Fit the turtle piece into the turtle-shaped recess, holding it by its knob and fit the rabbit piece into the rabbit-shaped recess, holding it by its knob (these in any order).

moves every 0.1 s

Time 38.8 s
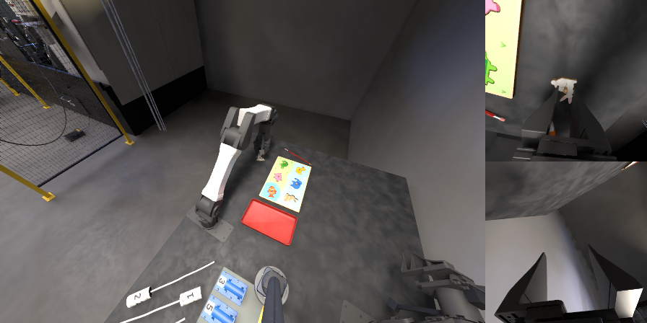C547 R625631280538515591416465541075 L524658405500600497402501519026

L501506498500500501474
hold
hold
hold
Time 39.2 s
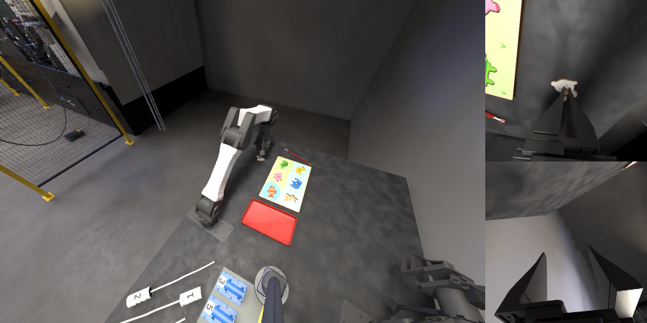C547 R625631280538515591416465541075 L524659405500600497402500519006

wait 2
L499497499
L500489498499501501500
L502481496500508500500
L503476495501515500500
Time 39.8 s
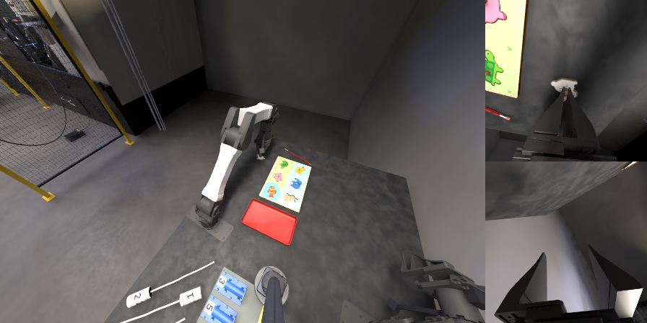C547 R625631280538515591416465541075 L524654404499600496403500525006

L505477489500519500500
L508478483500521499500
L509482480501521499500
L510485478501521499500
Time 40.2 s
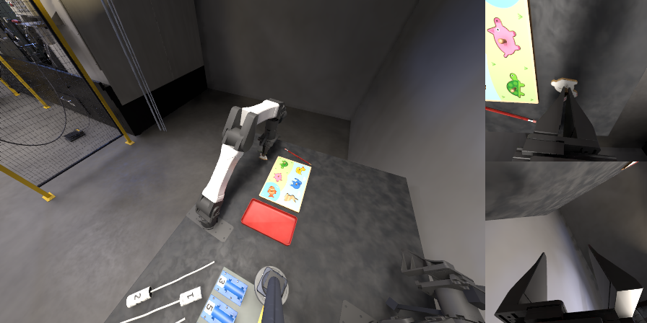C547 R625631280538515591416465541075 L527648397499600496413501549006

L510490475500521499500
L510494474500521500500
L509496474500521500500
L510497474500522500500
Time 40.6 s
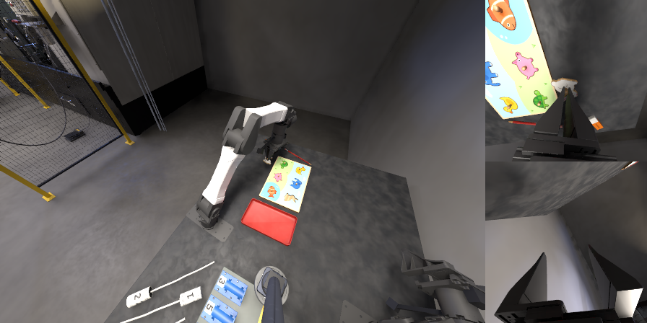C547 R625631280538515591416465541075 L531646388498600496430501571006

L510498474500522499500
L511498474500521499500
L510498474500521499500
L510498475500521499500
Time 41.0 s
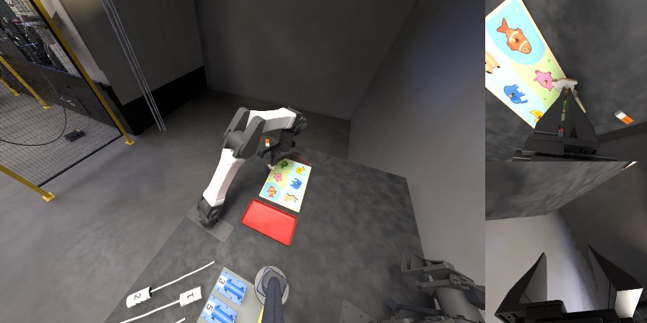C547 R625631280538515591416465541075 L535646378498600496452502588006

L510498475500522500500
L510499475500521500500
L511499474500521499500
L511499474500521499500
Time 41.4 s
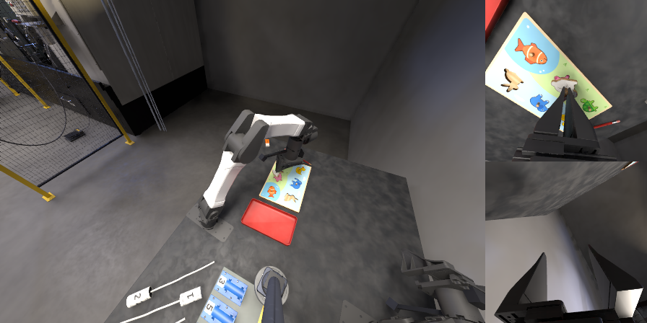C547 R625631280538515591416465541075 L539646369497600496478503598006

L511498474500522499500
L510498474500522499500
L510498474500522499500
L510498474500521499500
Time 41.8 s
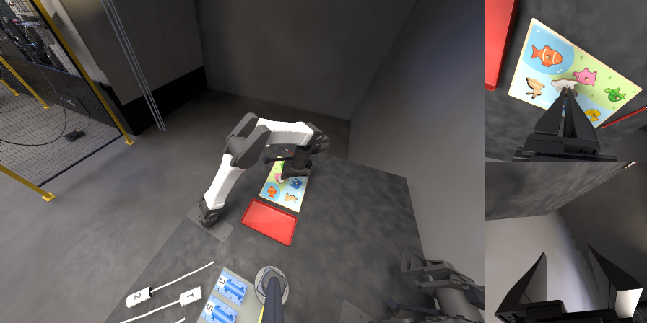C547 R625631280538515591416465541075 L543646359497600497507503600006

L511499475500521499500
L510500474500521500500
L510501474500522500500
L510501474500522499500
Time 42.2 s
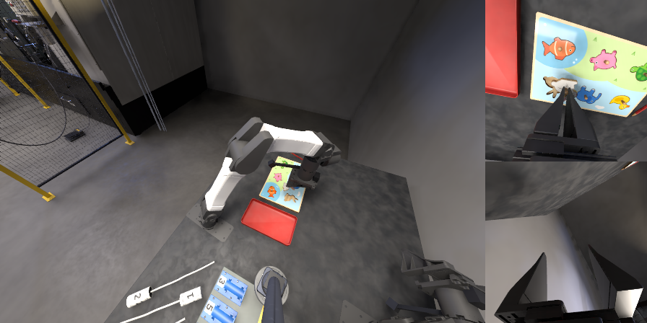C547 R625631280538515591416465541075 L547647349496600497534504594006

L510504477500522499500
L508507480500520499500
L506507487500515499500
L502506494500509500500
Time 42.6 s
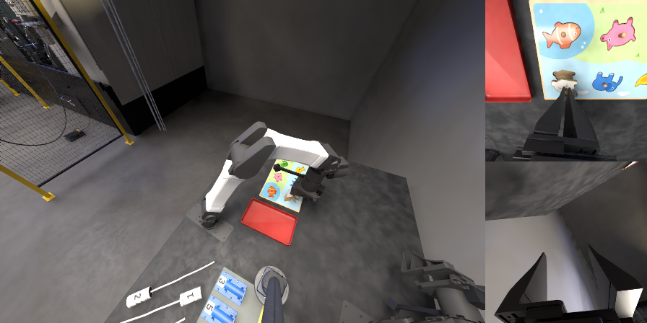C547 R625631280538515591416465541075 L549649343496600497554504584006

hold
hold
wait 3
L500504501500500499500
L499508501500500498500
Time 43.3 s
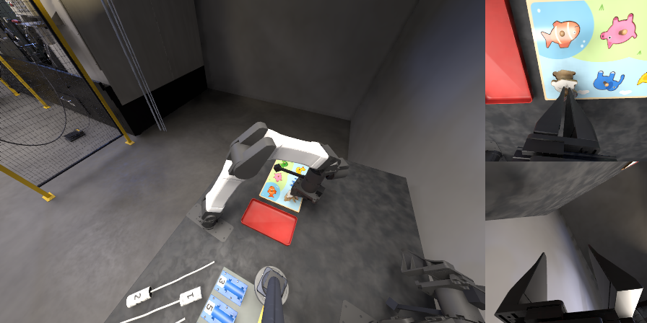C547 R625631280538515591416465541075 L549650343497600497555504583006

L499510501499501497500
L499509501499500496500
L500506502
L500504502
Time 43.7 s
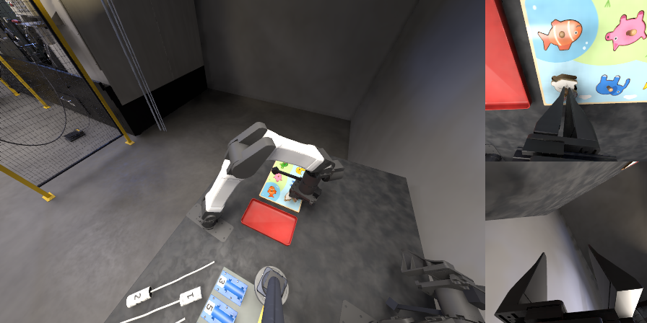C547 R625631280538515591416465541075 L549654343500600496555503583006

hold
hold
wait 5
L499503500500500501500
L498506500500500502500
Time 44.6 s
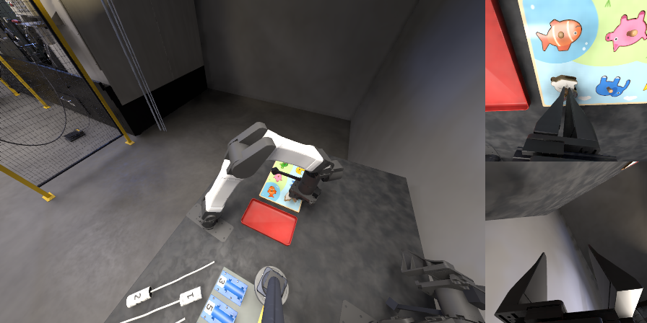C547 R625631280538515591416465541075 L549655343499600497555503583006

L497508501
L497507501499499502500
L498507500
L498507500500500503500
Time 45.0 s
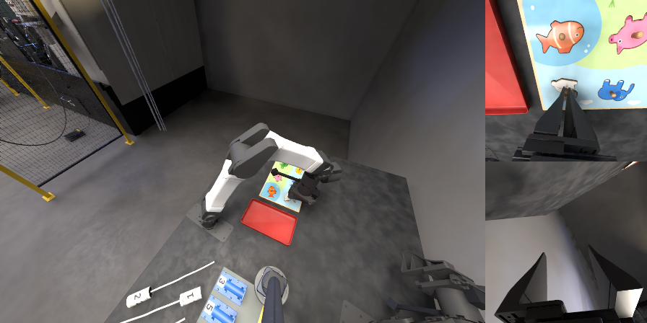C547 R625631280538515591416465541075 L548657343498600496555505583006

L498508500500500503500
L497510501
L498509500
hold
hold
L497509500
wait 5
L497509500499500503520
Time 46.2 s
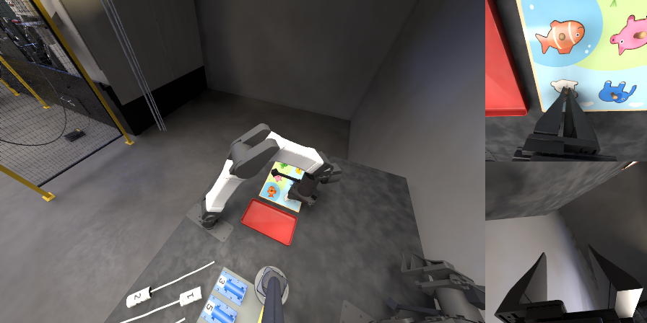C547 R625631280538515591416465541075 L548658343497600496555505583006

hold
L498509500500500502500
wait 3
L500502501
L499494501500499501500
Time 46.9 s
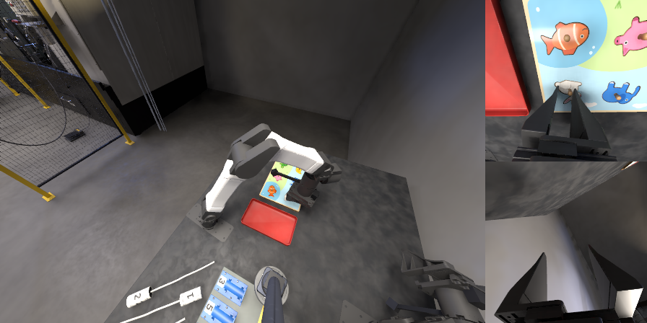C547 R625631280538515591416465541075 L547657343495600495555507583026

L498484503500493498500
L496476505501487494500
L492471509502483491500
L487471512502482491500
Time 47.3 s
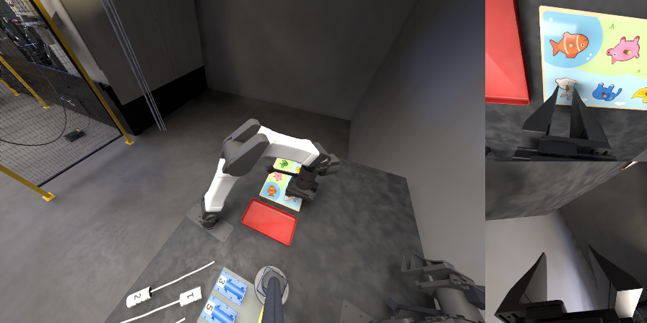C547 R625631280538515591416465541075 L545649345502600496541502591026

L482477513501482492500
L478483514501481492500
L476488515501482492500
L475489516501482492500
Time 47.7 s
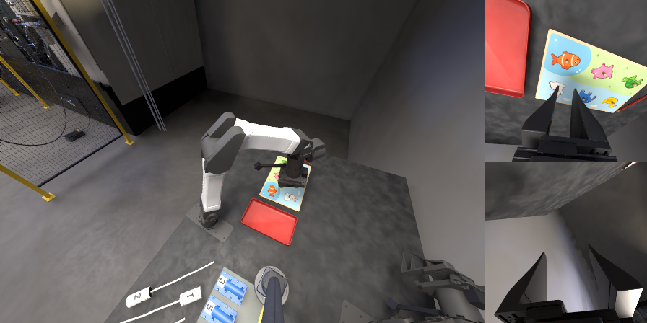C547 R625631280538515591416465541075 L537643351513599500518498598026

L475490516501482491500
L475490516502482491500
L474491516502482491500
L474491517501482491500
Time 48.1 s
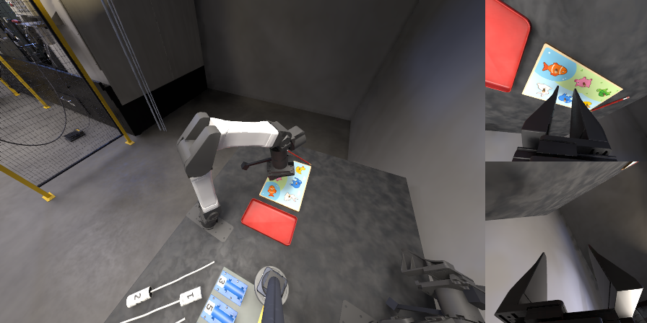C547 R625631280538515591416465541075 L527639357524597506494495600026

L473491517501482491500
L475492516502483492500
L479494513502486493500
L485495509501489495500
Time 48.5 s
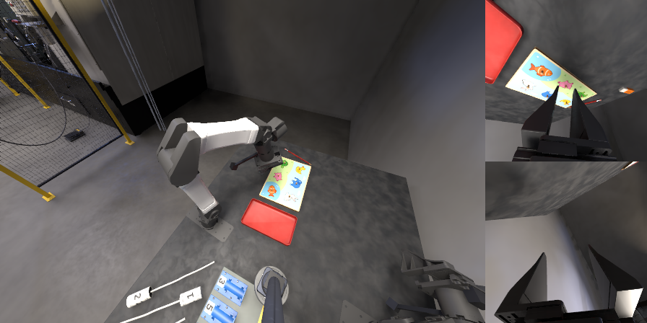C547 R625631280538515591416465541075 L519637363531594514475494597026

L491497505
hold
hold
hold
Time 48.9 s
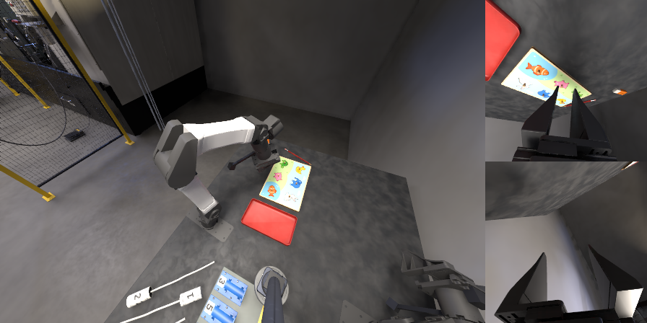C547 R625631280538515591416465541075 L517636364532594516470494595026

hold
hold
hold
hold
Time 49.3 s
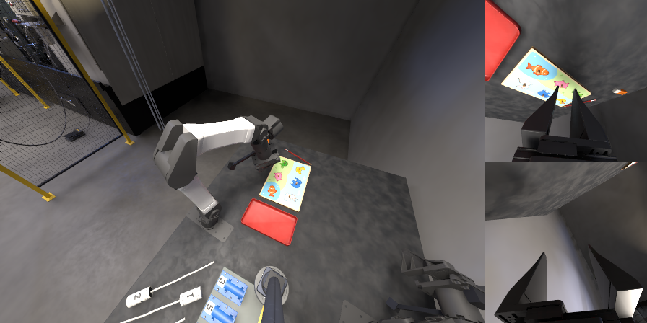C547 R625631280538515591416465541075 L517636364532594516470494595026

hold
hold
hold
hold
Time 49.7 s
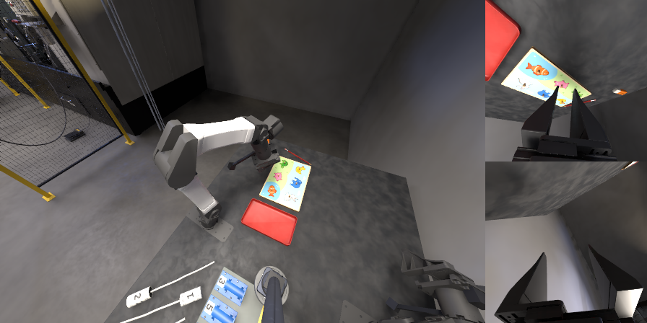C547 R625631280538515591416465541075 L517636364532594516470494595026

done
